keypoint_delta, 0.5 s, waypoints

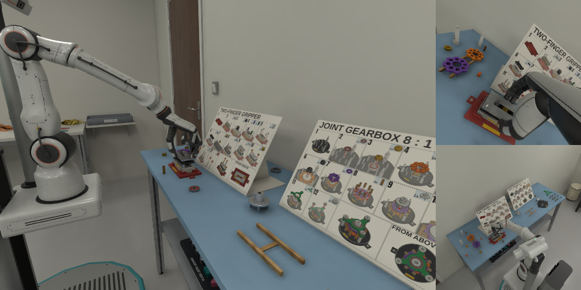R -156 309 992, -1 100 0, 90 1 43, 53, tips 21 28 176, 33 103 178, 9 103 178, -15 61 79, -31 60 72. Base. Camera 387, 0 26 96, 100 1 0

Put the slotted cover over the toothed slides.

R499501500495500497505501502t500497500i500503500m500503500r500501500l501500500 B500500500
